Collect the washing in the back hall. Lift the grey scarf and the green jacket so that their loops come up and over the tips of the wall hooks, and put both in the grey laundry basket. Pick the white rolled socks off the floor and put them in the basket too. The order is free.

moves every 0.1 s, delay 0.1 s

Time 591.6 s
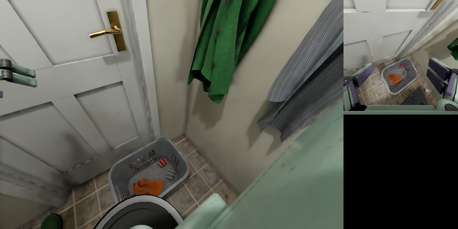C545 R391547319522573564594466506120e401560214 E466545

hold
E495491
E481468
E461435
E440401
E423373
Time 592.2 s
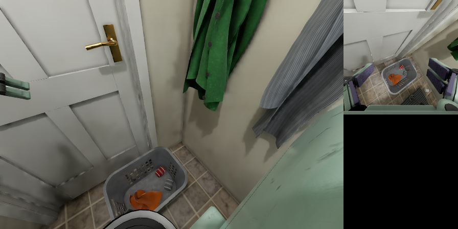C537 R383551308517573566593466514120e403563205 E461537

E415359
E415359
E424373
E440400
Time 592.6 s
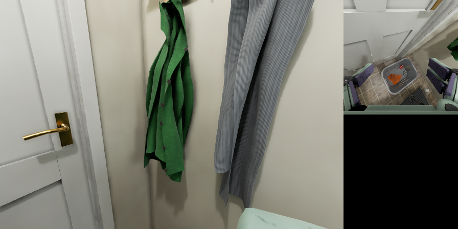C504 R362565267494573568583466544120e415577176 E442504

E462437
hold
hold
hold
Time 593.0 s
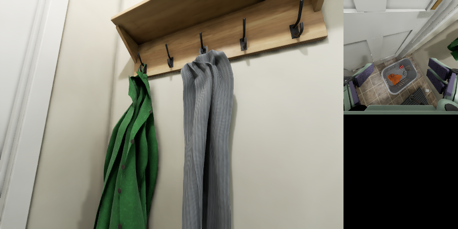C488 R357571247483573566575466557120e424584166 E432489

hold
hold
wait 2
R500497500
R500492500e500492500
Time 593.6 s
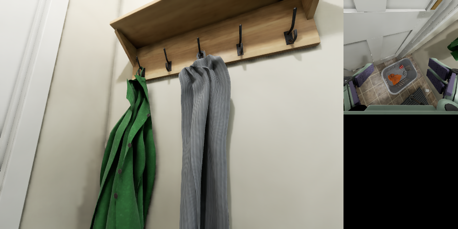C488 R357571246483573566575466558120e424584166 E432488

R500486500e500486500
R500481500e500480500
R500477500e500478501
R500476500e499477501
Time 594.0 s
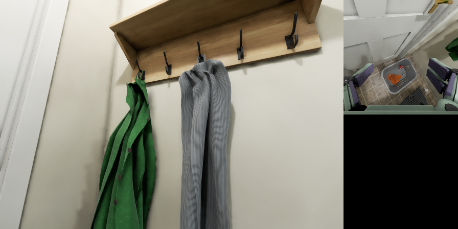C488 R357570246483573566575466558120e424583166 E432488

R501477500e500478500
R500476500e500477500
R500477500e500477500
R500477500e500477500
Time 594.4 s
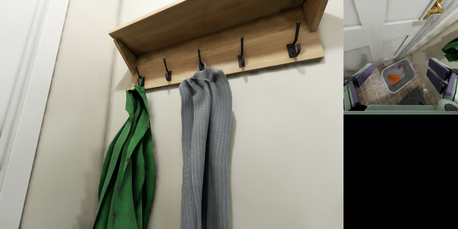C488 R357570246483573566575466558120e424583167 E432488

R500478500e500477500
R500479500e500479500
R500481500e500481500
R500481500e500481500
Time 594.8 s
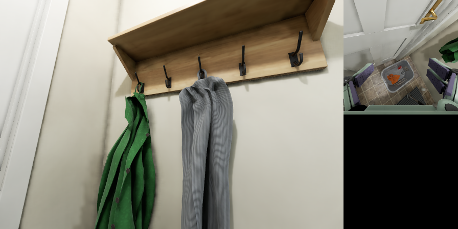C488 R357570246483574566575466558120e424583167 E432488

R500479500e500479500
R500479500e500479500
R500480500e500480500
R501478502e500477500
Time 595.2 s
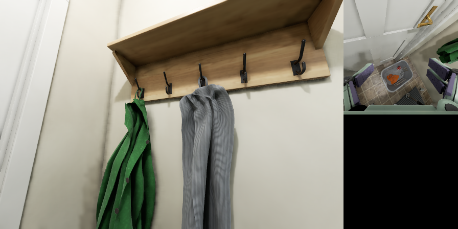C488 R357570246483573566574466557120e425583166 E432488

R501499500500500500500
hold
hold
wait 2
R501499500500500500500e498503501
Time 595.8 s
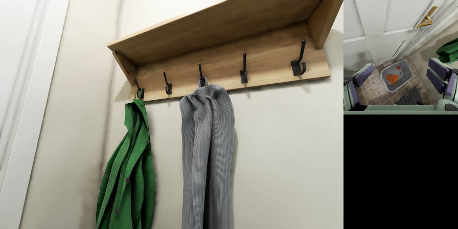C488 R356570246483573566574465557120e424583166 E432488

Re495507502
Re493509503
R498502500
hold
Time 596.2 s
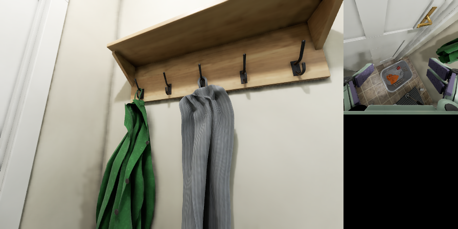C488 R356570246483573566574465557120e423586167 E432488

hold
hold
hold
E503501
R500500500 E515505
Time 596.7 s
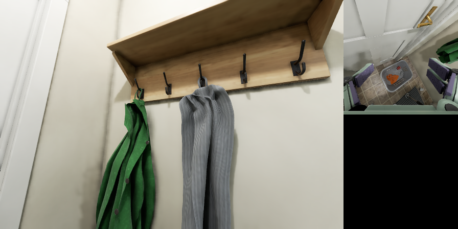C488 R356570246483573566574465557120e422586167 E432488

E537511
E564520
E592528
E618537
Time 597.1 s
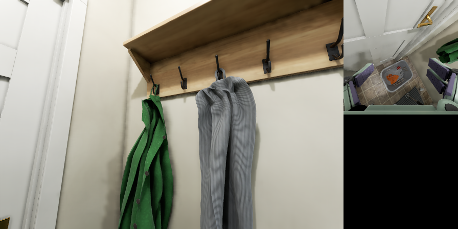C492 R363569273497573568584465541120e411585183 E444492

E642544
E659550
E672554
E681557
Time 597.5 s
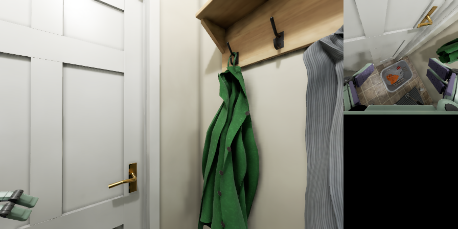C503 R414565340538573557592465484120e400580238 E480503

E683557
E680556
E673554
E658549
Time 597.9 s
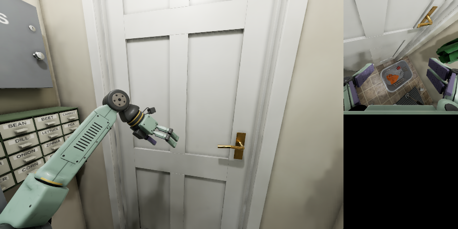C516 R514559363566573516556465425120e434574299 E523516

E638543
E615536
E590528
E560519
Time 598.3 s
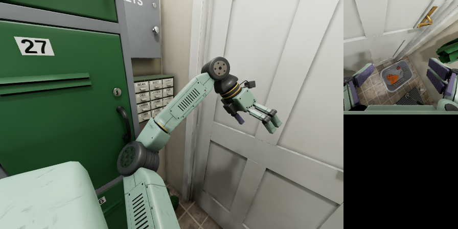C526 R581555334565573480511465407120e480570319 E553526

hold
hold
hold
hold
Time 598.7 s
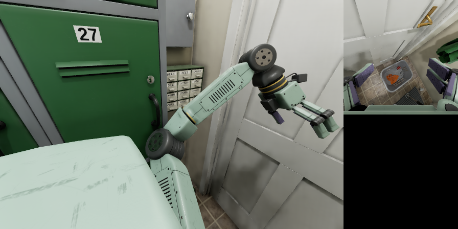C528 R593554324563573473500465406120e490569320 E560528

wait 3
E496499
E482495
E459489
E431481
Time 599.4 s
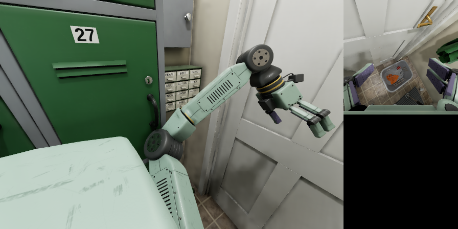C527 R587554329564573476505465406120e485570320 E557527

E403473
E377466
E355460
E338456
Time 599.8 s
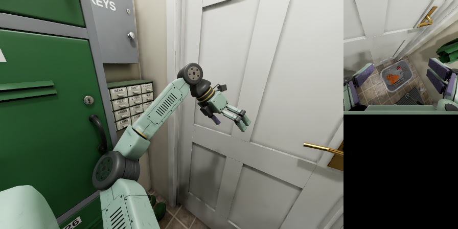C520 R532557359568573507546465418120e445573306 E531520

E325452
E318450
E317450
E322451
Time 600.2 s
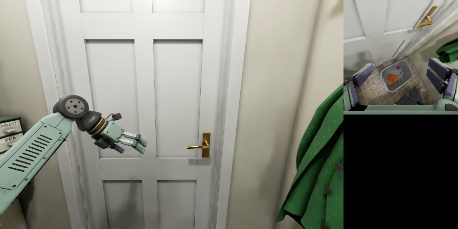C508 R432562350546573551589465470120e403578252 E489508

E334455
E351459
E372465
E397472
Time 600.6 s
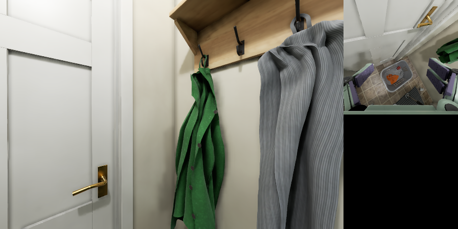C498 R369567288505573568589465530120e406582192 E451498

E426480
E456488
hold
hold
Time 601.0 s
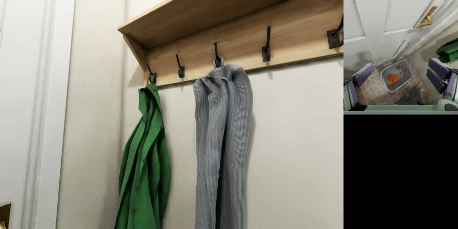C494 R358568256489573567579465551120e417584172 E437494

hold
hold
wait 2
R502500511502501500500
R504501524504503500500
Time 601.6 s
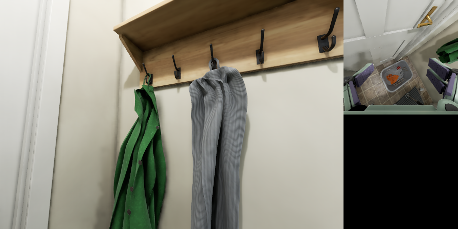C494 R358568254488573567578465552120e418584171 E436494

R506501537506505500500
R508500543508506500500
R516495544511508500500
R524488542513509501500
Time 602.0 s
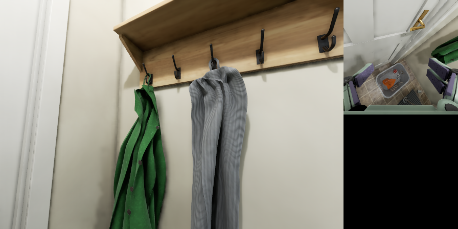C494 R361568269493566574581461543120e412588176 E436494

R532482537515510501500
R537478532515510500500
R541474529516511500500
R543472526516512500500
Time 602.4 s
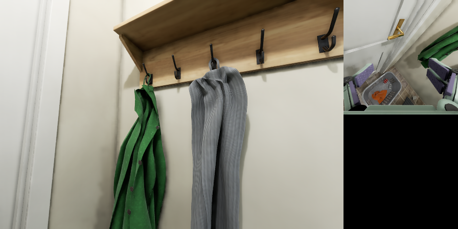C494 R374561284504550586586455523120e408595179 E436494

R544471524516512500500
R544471523516511500500
R546469524516512501500
R544470523516512501500
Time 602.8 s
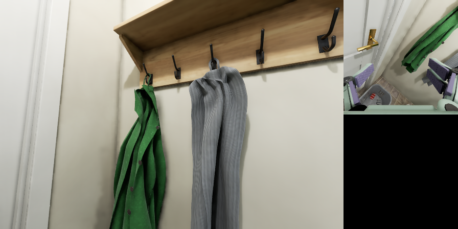C494 R391550293516532593588453501120e405599183 E436494

R544470523516512500500
R545471523516511500500
R546470523516512500500
R545470523516512500500
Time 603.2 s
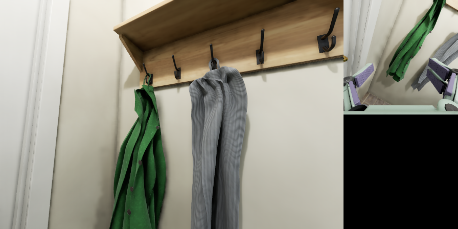C494 R411536304533510594586457474120e398603194 E436494

R544471523516512500500
R545471523516511500500
R545470522516511500500
R544470522516511500500
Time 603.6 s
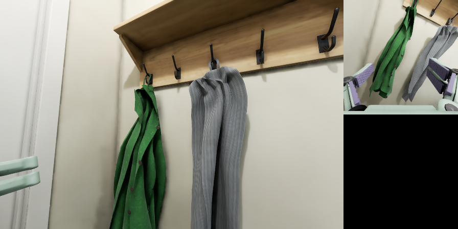C494 R428526312547492588581464454120e394604205 E436494

R544471523516511500500
R544472523516511500500
R546471523517512501500
R545471523517511501500
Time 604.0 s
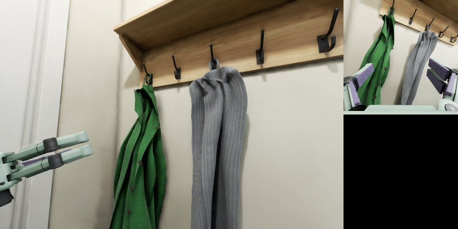C494 R448512322561472574571478433120e389602231 E436494

R544471523516511500500
R543472522515511500500
R536477519513509500500
R525483514509506500500
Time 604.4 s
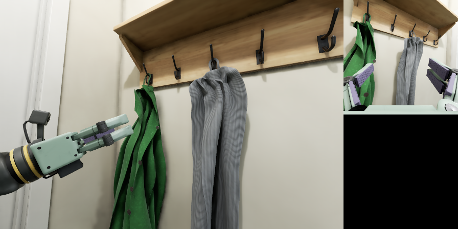C494 R466500330572458555559495419120e391600257 E436494

R514491507505503500500
hold
R500500500
hold
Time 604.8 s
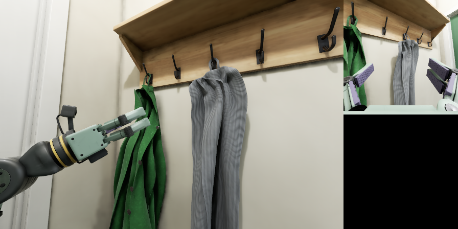C494 R472497333574455550556500417120e393599264 E436494

R501500502500501500500
R509499507500503500500
R517499514499506501500
R527498521499508503500
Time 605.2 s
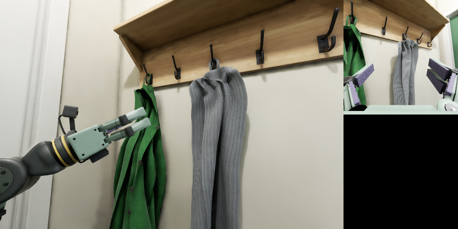C494 R474496335576455548553500415120e395599269 E436494

R532498526499510504500
R535498528499511503500
R535498528498512503500
R536498528498512503500
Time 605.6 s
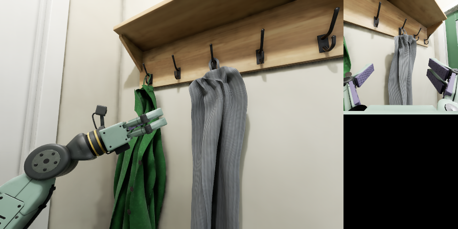C494 R487496345584459537540501408120e405596287 E436494

R535497527499511503500
R533496524499509503500
R532495521499507502500
R531494516499504502500
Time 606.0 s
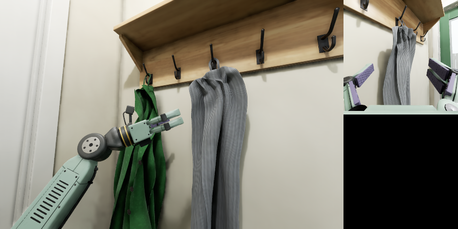C494 R501494355590464524526501403120e418591301 E436494

R528493512499502501500
R526491509
R524491507
R522492506500500500500
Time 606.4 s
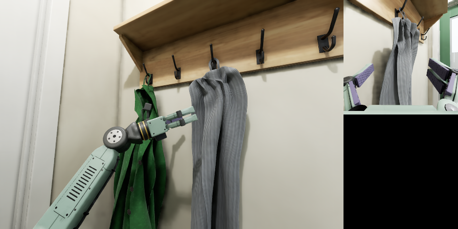C494 R512491360592466521522500403120e425585306 E436494

R522492505
R523491505
R522492505
R518493504
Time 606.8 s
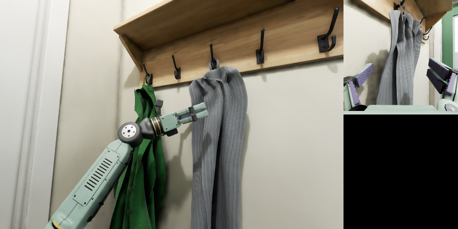C494 R522488362592466521522500403120e431580309 E436494

R513495503
R506497502
hold
hold
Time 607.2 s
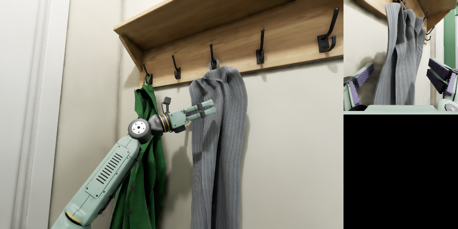C494 R526486363592466521522500403120e433578310 E436494

R500500500500500500460
R500500500500500500460
R500500500500500500460
R500500500500500500460
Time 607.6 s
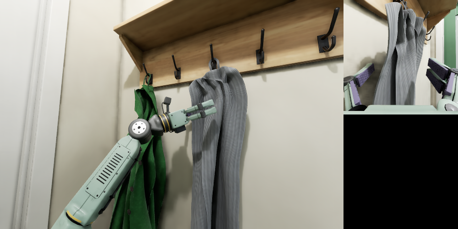C494 R526486364592466521522500403112e433579310 E436494

R500500500500500500460
R500500500500500500460
R500500500500500500460
R500500500500500500460
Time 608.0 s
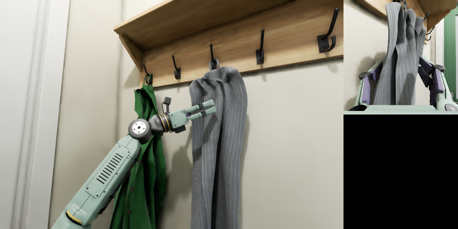C494 R526486364592466521522500403077e433579310 E436494

R500500500500500500460
R500500500500500500460
R500500500500500500460
R500499499500500500490
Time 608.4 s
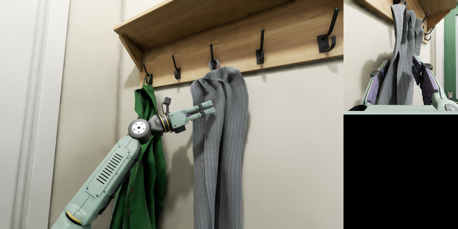C494 R526486364592466521522500403056e433579310 E436494

R500499500500500500490
R500499500501500499490
R501500500501500499490
hold
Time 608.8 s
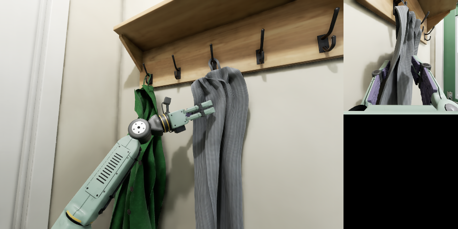C494 R526486363592466521522500402052e433579310 E436494

hold
hold
hold
R498499497
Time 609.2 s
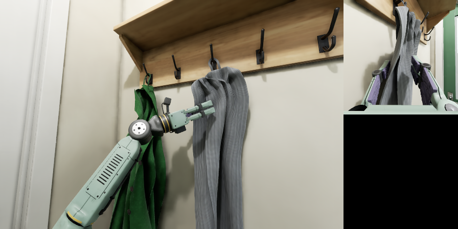C494 R526486363591465520522500402052e433579310 E436494

R495497491
R492495484
R490493477
R488492474500500500490
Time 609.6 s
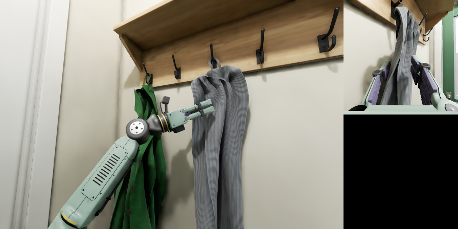C494 R524485359591465521522500402050e429578307 E436494

R488490474
R488488476
R489487476
R489485476
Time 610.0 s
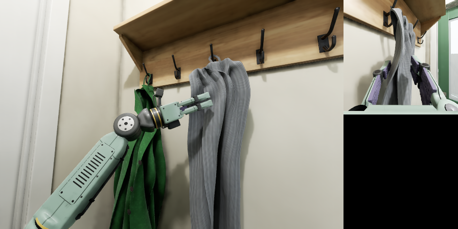C494 R520481350591465521522499403049e424576302 E436494

R490483477
R490482479
R491480481
R492478483
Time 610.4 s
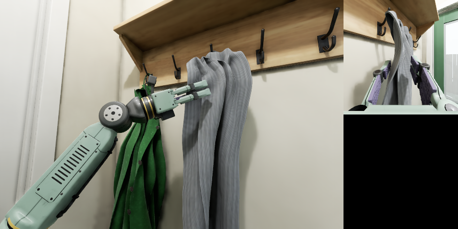C494 R515475341591465521522500403049e420572297 E436494

R493476484
R492476484
R492476485
R492476484
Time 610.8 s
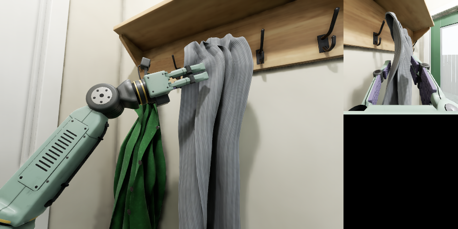C494 R512465333592466521522500402049e420564293 E436494

R493476484
R494479486
R495484489
R496489493
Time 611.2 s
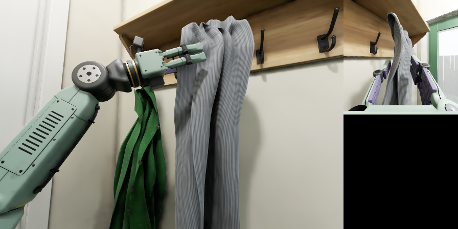C494 R509456327592466521522500402049e421557289 E436494

hold
hold
hold
E501502
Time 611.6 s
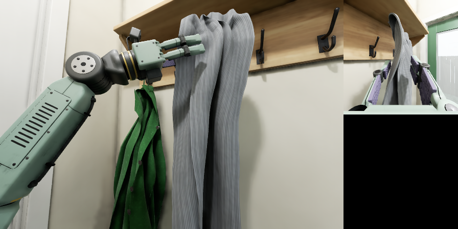C494 R508454326591465521522500402049e421556288 E436494

E512517
E532546
E556582
E577614
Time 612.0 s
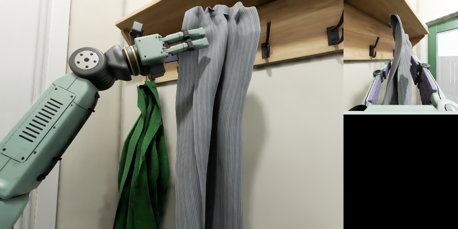C499 R514452324593465515516500401049e426554292 E440499

E590632
E591634
E582620
E562591
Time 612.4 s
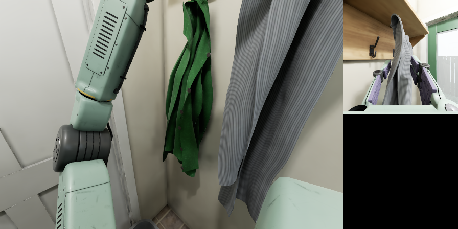C529 R547439309592465482480500402049e453541310 E460529

E537555
hold
hold
hold
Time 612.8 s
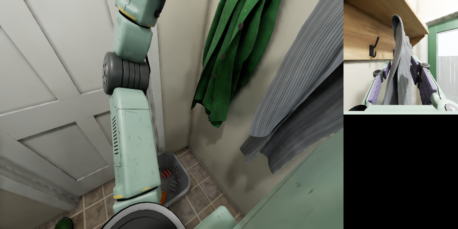C544 R560432301588465467464500407049e467535318 E470544

hold
hold
hold
R490506507500497500500
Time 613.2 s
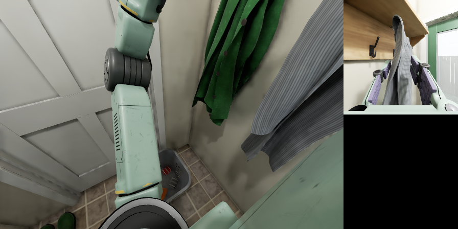C544 R561432301588465466464500407049e468535318 E470544

R480514516500493501500
R467522525500490501500
R462526529500489502500
R459529532500487502500
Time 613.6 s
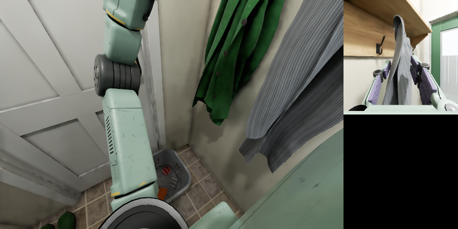C544 R554437306590466473472499404049e459539318 E470544

R459528532500487502500
R460529531500488502500
R459531530500488502500
R461533528500489502500
